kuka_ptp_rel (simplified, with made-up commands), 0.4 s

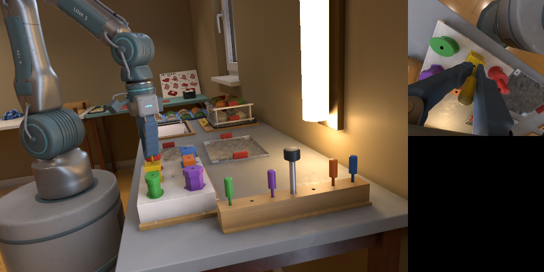R joints 39 -6 137 0 49 -45, 268 -192 124, -1 0 -100, -11 99 0, 8. Torso joints 106. Base. Camera 197 -886 336, 28 92 -26, 94 -32 -11

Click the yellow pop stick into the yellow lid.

PTP_REL {A1 0.01, A2 1.23, A3 0.93, A4 0.00, A5 -2.16, A6 -0.02}
GRIP(0.4)
